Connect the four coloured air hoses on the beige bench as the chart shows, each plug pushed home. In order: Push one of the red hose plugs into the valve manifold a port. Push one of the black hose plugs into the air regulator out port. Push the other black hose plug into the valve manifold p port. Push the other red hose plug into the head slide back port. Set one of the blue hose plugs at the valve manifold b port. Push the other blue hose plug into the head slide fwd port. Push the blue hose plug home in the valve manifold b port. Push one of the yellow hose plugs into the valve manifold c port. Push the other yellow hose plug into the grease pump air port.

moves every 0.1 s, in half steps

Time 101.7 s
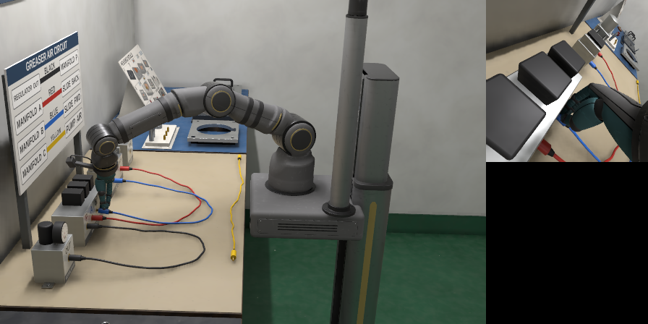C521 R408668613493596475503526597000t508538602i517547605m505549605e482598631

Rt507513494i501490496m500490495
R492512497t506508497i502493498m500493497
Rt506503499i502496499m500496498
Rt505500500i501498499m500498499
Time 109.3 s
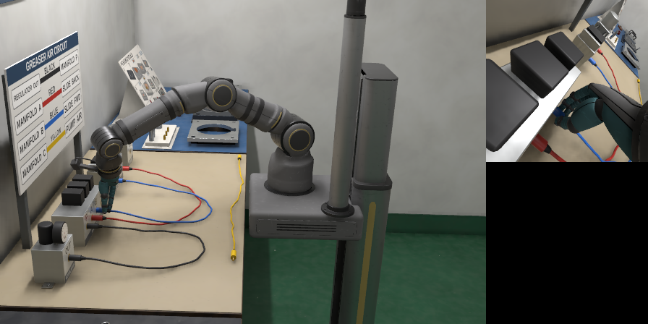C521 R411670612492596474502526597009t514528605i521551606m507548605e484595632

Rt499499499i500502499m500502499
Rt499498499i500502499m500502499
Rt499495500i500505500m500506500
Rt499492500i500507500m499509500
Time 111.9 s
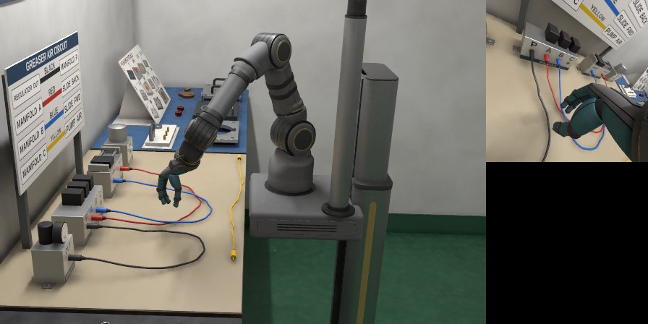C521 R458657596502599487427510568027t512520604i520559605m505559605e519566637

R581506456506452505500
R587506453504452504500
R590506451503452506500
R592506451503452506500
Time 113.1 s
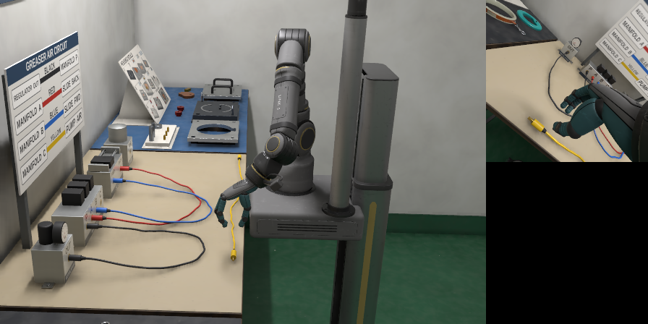C521 R496660575497600493400498503027t512520604i520559605m505559605e533563639

R500500500
hold
hold
R498524502
R496550504
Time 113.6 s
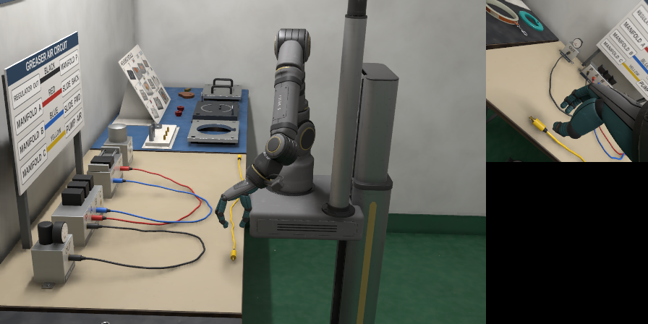C521 R497660574498600493400498502027t512520604i520559605m505559605e532563639

R496570504500502500500
R496570504
R498566502
R498558502t500502500i500498500m500497500
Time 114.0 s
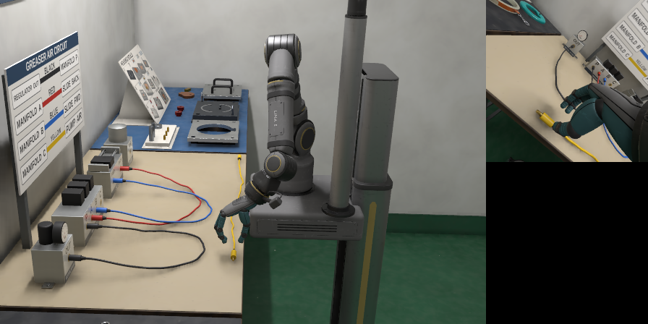C521 R496672575498600494400498503027t512520604i520559605m505559605e525566630

R498548502i500499500m500498499
R498538504t501509498i500496499m500495498
Rt500503500i500497500m500498500
R500510502t501506499m500497500
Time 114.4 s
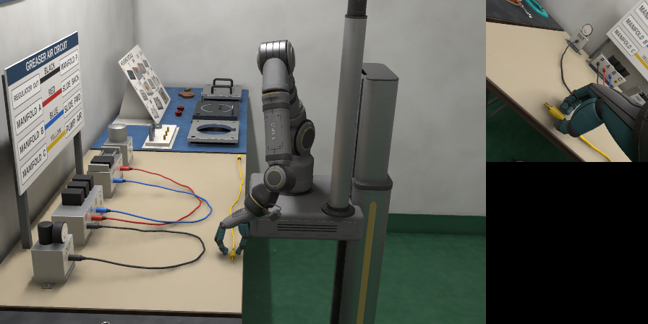C521 R496679575498600493400498503017t513525603i520556605m505555604e521569625

Rt501512497i499494499m500494498
Rt502520493i499490497m499490496
R498500502t499495502i500501501m500502501
Rt499491502m500505502
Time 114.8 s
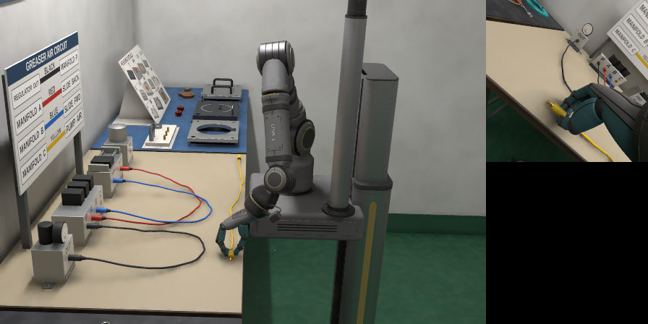C521 R496680575498600493400498503009t513531603i520553605m505551604e521570625

Rt499496501i500501500m500502501
Rt501509498i499495499m500495499
Rt502519494i499490497m500490497
Rt502520492i499490497m500490496
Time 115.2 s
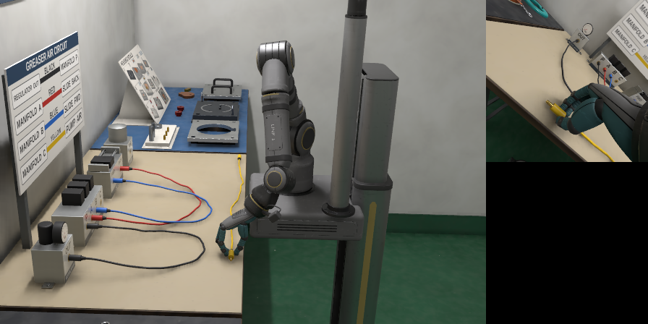C521 R496680575498600493400498503009t513531603i519553605m505551604e521569625

R500496502t502518492i499489496m499491496
R500480502500504498500t501517493
R498460502500510498500
R485444510498518498500
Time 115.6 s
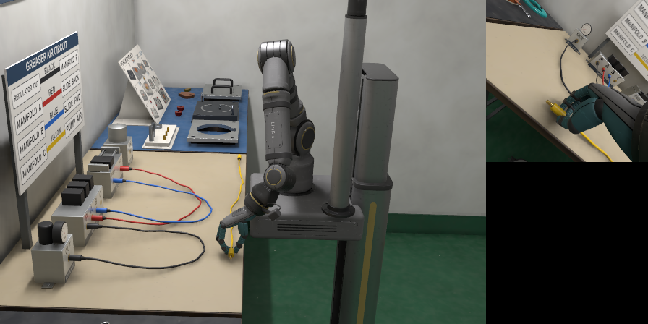C521 R496677575498600494400498505007t513531603i520552605m504550604e522568626

R472438521498526498500t502518492m500491496
R450444539498536496500
R434454553498542496500
R421462562500546496500
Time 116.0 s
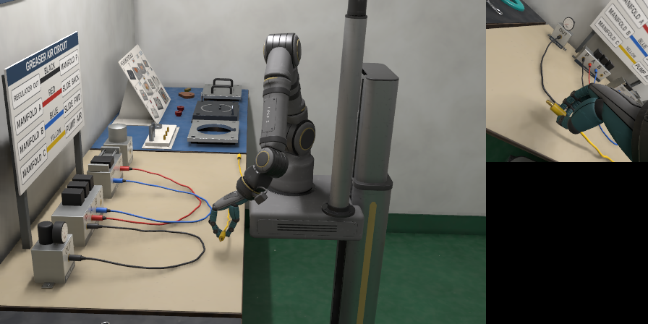C521 R490668580498600493403500523007t513532603i520552605m505550604e526565634

R415466565498548496500
R414470567498550496500
R414474569498550496500
R416478568498550496500
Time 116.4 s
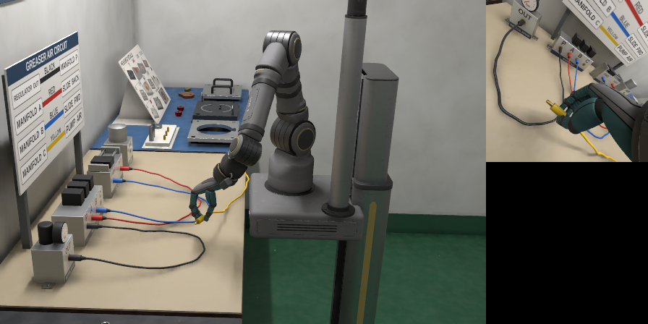C521 R476663590499600492413503549007t513532603i520552605m505550604e526564637

R418484568498550496500
R425488562498550496500
R432494557498548496500
R438498554498548498500
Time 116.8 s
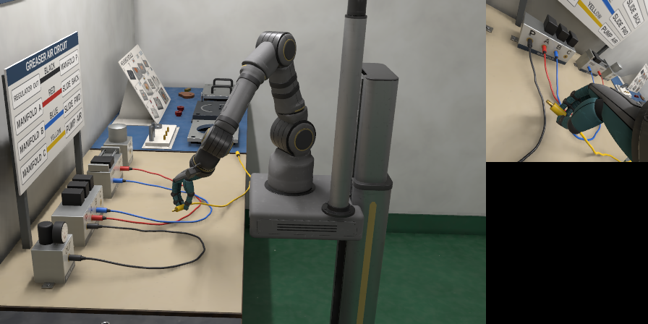C521 R463661601499600491431506572007t513532603i520552605m505550604e521565638

R442502552496548498500
R444504550496550500500
R446508551496550498500
R447510549496550498500
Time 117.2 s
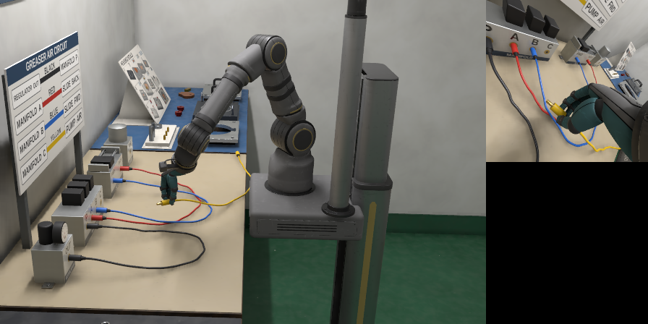C521 R454662609498599490454508588007t513532603i520552605m505550604e515568637

R446512551496550498500e451522503
R449514549496548500500
R448514551496548500500
R451516547496548500500
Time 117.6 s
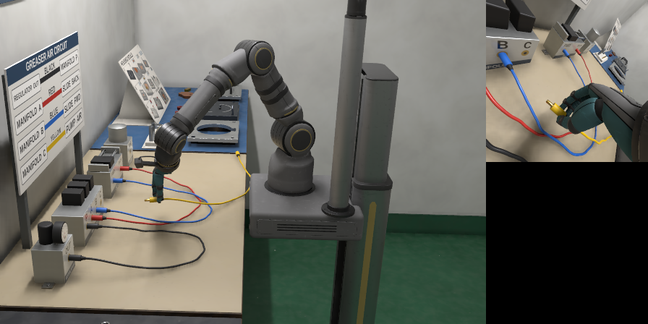C521 R446663616496599488477511597007t513532603i520552605m505550604e507571637

R449516543496548498500
R446522537496546500500
R441526530496540500500
R435526521496530500500
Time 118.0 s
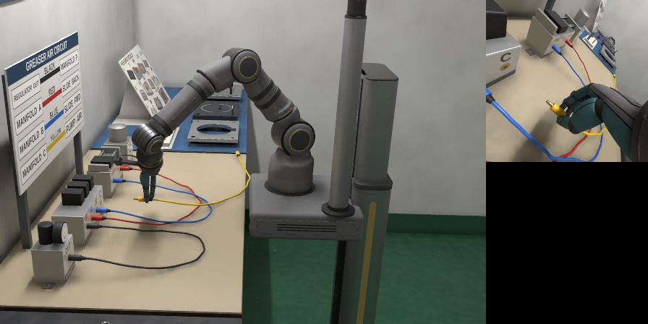C521 R436667623494599487507513599007t513532603i520552605m505550604e498577637

R432522511496520500500
R433512505
R439506502500504502500
R447500503
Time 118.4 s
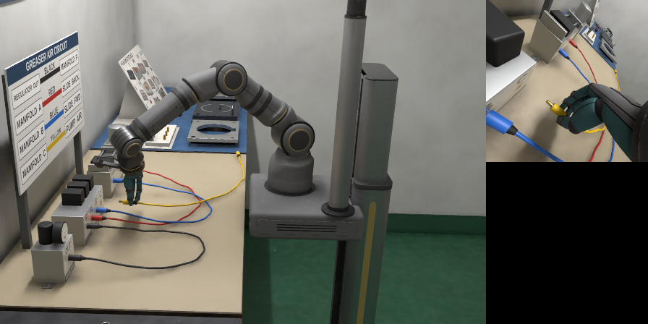C521 R425670624493599486516514598007t513532603i520552605m505550604e490585635

R455500503
R470498503
hold
hold
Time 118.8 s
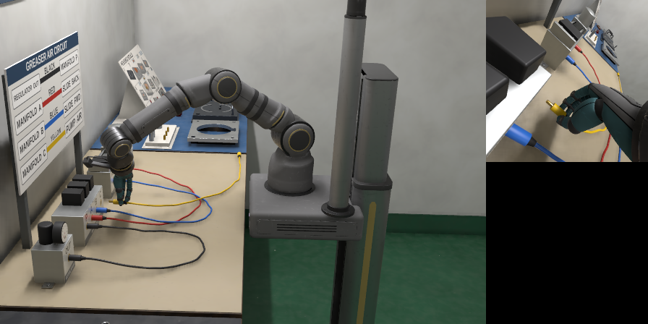C521 R419670625493599487516514598007t513532603i520552605m505550604e487589635

hold
hold
R490500495500488502500
R483500492500478504500
R479500492500478504500
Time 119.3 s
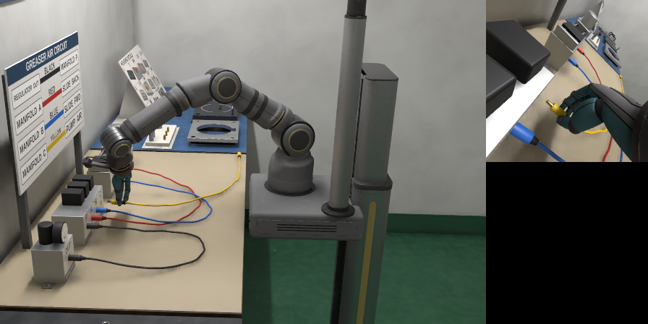C521 R418670624492599486511514598007t513532603i520552605m505550604e487589634

R480498496
R482498500
R484498502
R484500502
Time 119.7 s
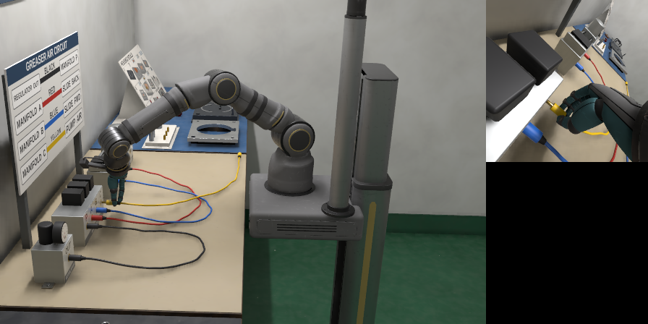C521 R415670623492599486505515599007t513532603i520552605m505550604e486591634

R484500502
R484498500
R482498500
hold
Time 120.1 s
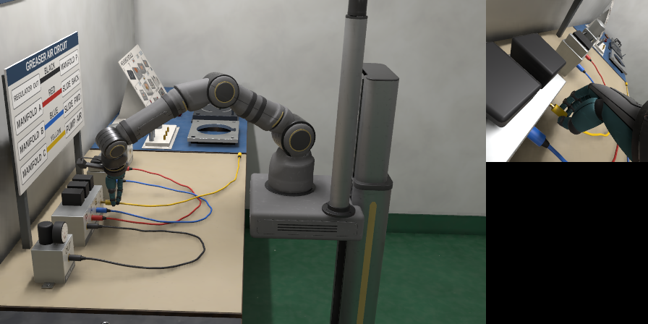C521 R413670623493599486505514599007t511532603i520552605m504551605e485593634

R484498498
hold
hold
hold
R494498499
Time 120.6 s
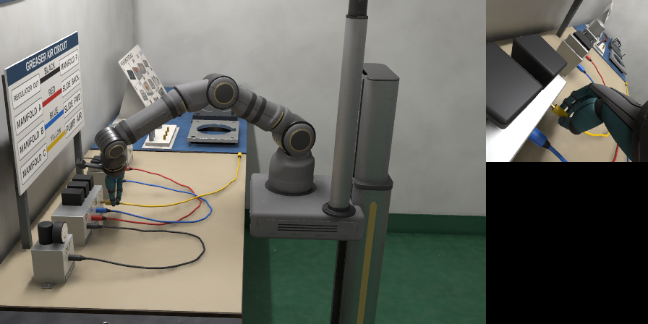C521 R413670623493599486506514599007t510532603i520552605m504552605e484593634

R504498500
R514498501
R520498500
hold
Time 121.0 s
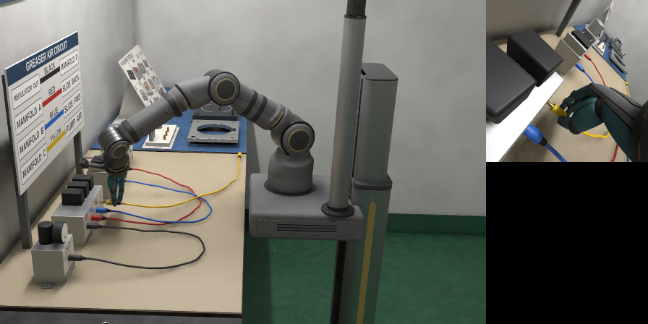C521 R415670623492599486505514599007t512532603i520552605m505551605e486590634

R512498501
hold
hold
Rt502518493
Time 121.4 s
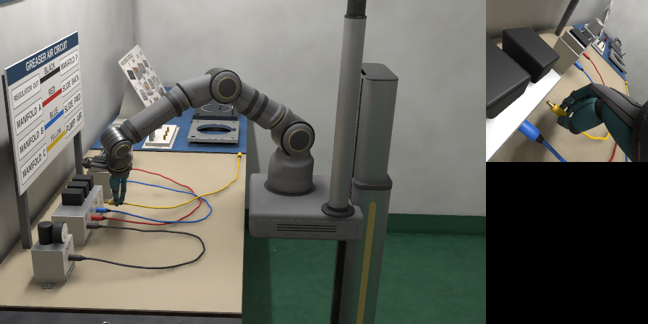C521 R416670623492599486505515599007t512532603i520552605m505551605e487589634

hold
R498498502
R494498501500502500500
R490500501
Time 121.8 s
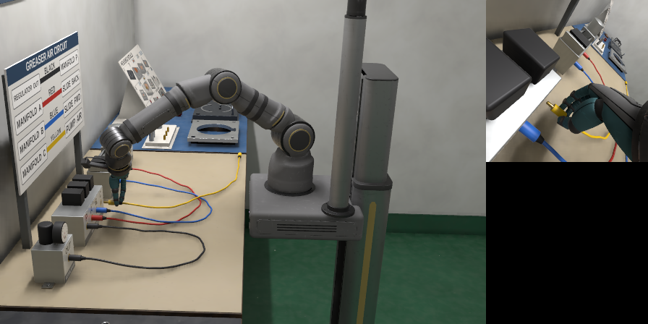C521 R416670623492599486505514599007t511532603i520552605m505551605e487590634

R486500501
R484500500500502500500
R484498502
R484498500
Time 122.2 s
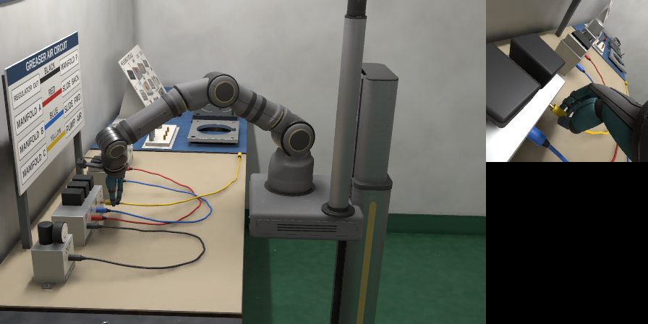C521 R414670623492599486506514599007t510532603i520552605m505551605e485592634

R482498500
R482498500
hold
hold
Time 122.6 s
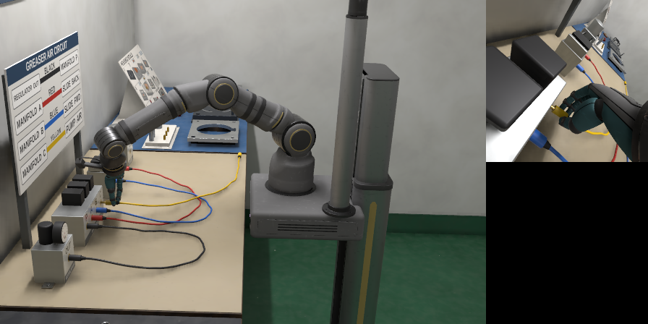C521 R413670624493599486507514599007t508533603i520552605m504552605e484594633

hold
R494500499
R504500498
R512498499
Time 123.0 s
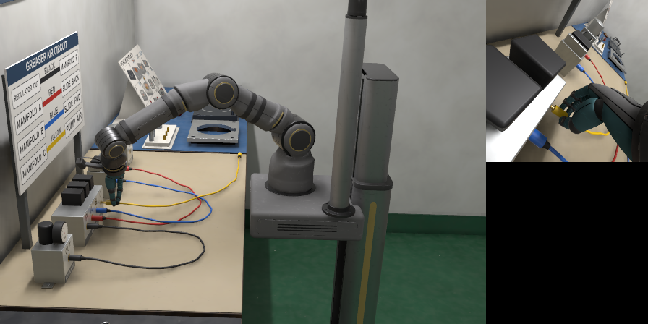C521 R413670623492599486507514599007t509532603i520552605m504552605e485593633

R520498500
hold
R512498501t504515494i498492498m500491497
hold
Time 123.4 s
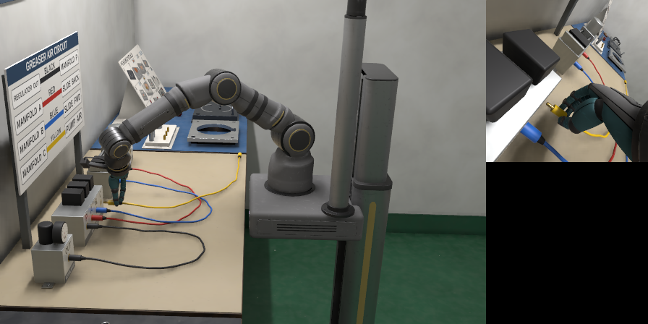C521 R416670623491599486506514599007t510532603i520552605m505552605e486590634

hold
R502500502t503515494m500491496
Rt502512496i499492498m500493497
hold
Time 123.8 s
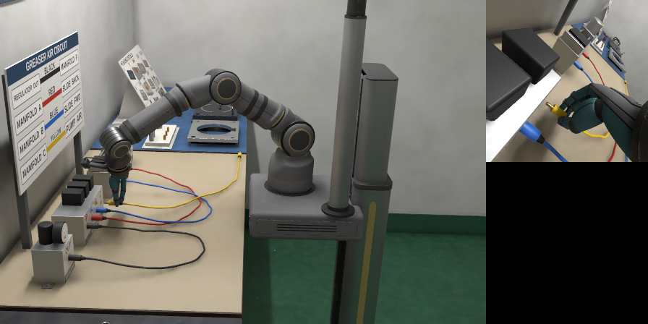C521 R416670623492599486506514599008t510531604i520552605m505551605e487590634

R498500502t502512495i499493497
R496500504500506500500
R492502503498510498500
R487502505498510498500
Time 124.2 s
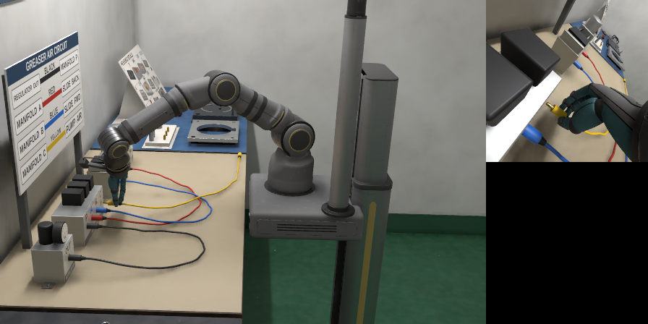C521 R415670623492599486510515598008t510531603i520552605m505551605e486591634

R483500504
R484500502500502500500
R484498500
R484498500
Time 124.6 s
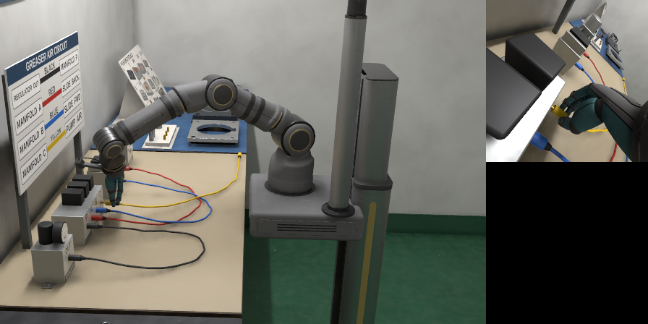C521 R413671624492599486512515598008t509532603i520552605m505552605e484594633

R482498498t503514494i499493498m500491496
R482498498t503516494i499492498m500489496
Rt505517493i499490497m500487494
Rt507516493i498489496
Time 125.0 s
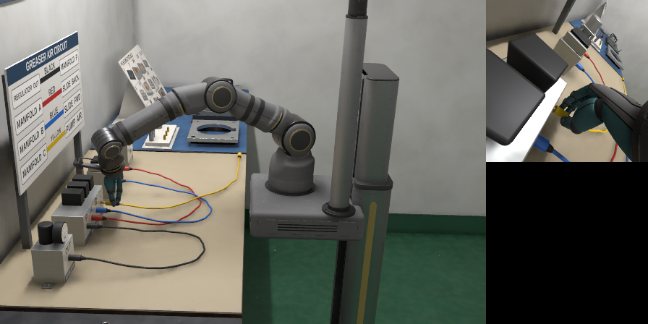C521 R413671624493599487512514598007t507534602i521552605m505554606e483595633

hold
hold
R496496498e501494508
R504496498
R514496499
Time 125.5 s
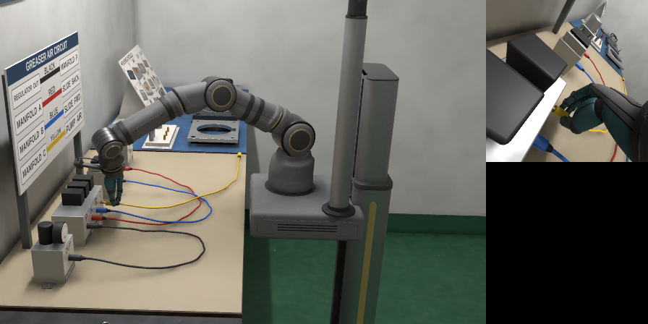C521 R413671624493599486512514598007t508534602i520552605m505554606e483595634

R520496500
R518498500t505517493m500488495
Rt504511496i499493498m500492497
hold
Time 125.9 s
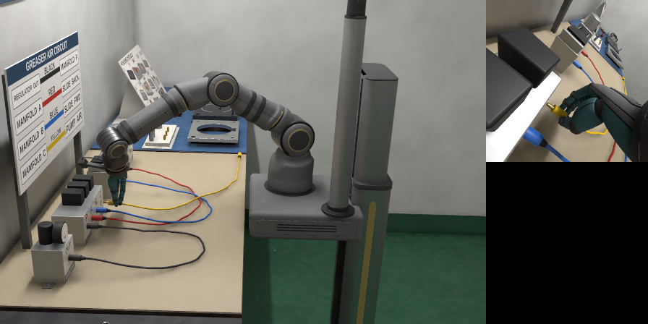C521 R415671624492599486511515598007t510533603i520552605m506553606e485591634

Rt503512496i499494498
hold
hold
R496496500500508498500
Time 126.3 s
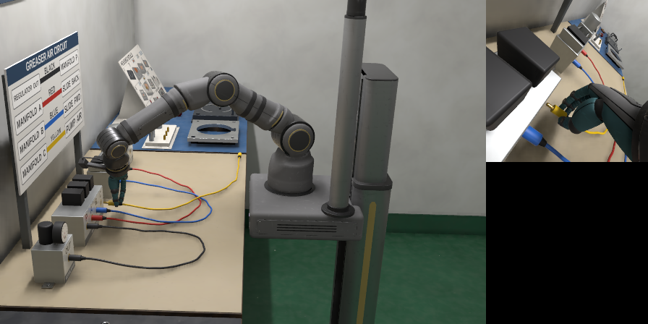C521 R415671624492599486511515598008t510532603i521552605m506552606e485591634

R492492497500516498500
R488492497500516498500
R486494501
R486498503
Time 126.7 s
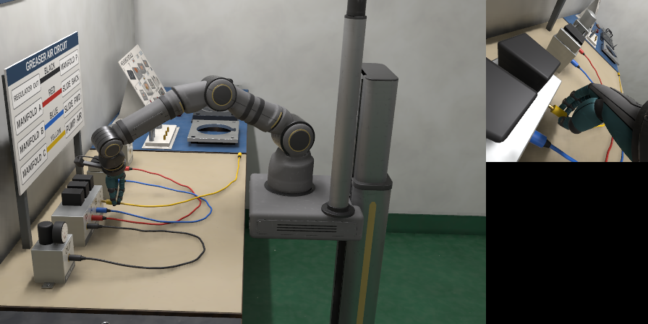C521 R414670623492599487519514597008t510532603i521552605m506552606e483595633

R484500502t502513495m499493497
R484500500
R480498500t503515494m499491496
Rt505516493i498492497m500489495
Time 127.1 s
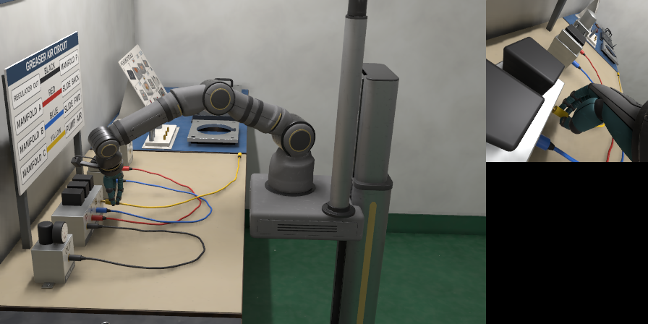C521 R413670623493599487520514597007t507534602i520552605m505554606e482597633

Rt506517493i498490497m500487495
Rt509515494m500485494
Ri498489496
Rt509514494
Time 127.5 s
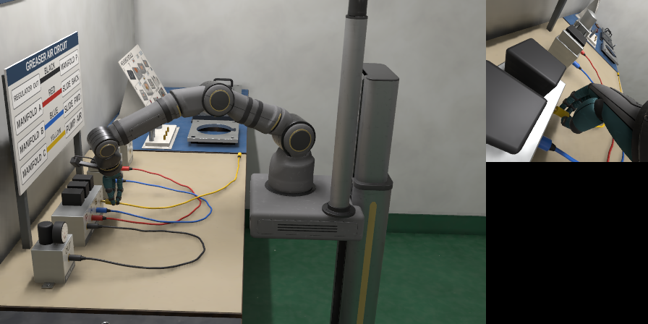C521 R412670623493599487520514597006t506535602i520552605m504555607e482598633

hold
R492498499
R500498500
R510496501
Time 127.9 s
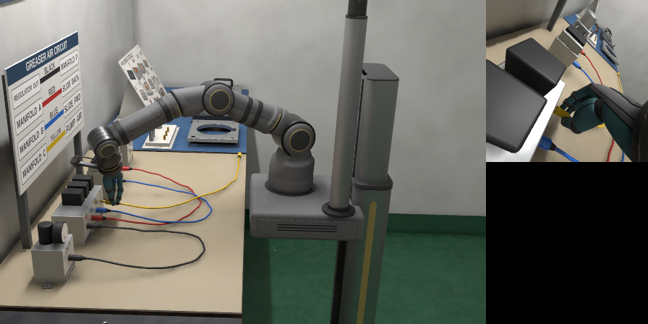C521 R412670623492599487520514597006t506535602i519552605m503555607e482597633

R518496502
R524498501
R530500501t505515494i499492497m501491495
R524500501t504512496i499494498m501493497
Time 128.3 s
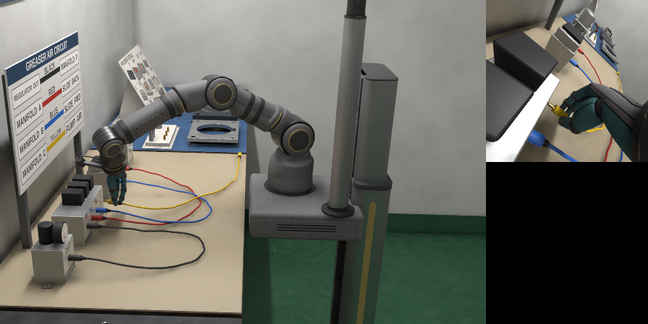C521 R416670623491599487519514597007t509532603i520552605m504552606e484593634

R516500502t503512495
hold
hold
hold
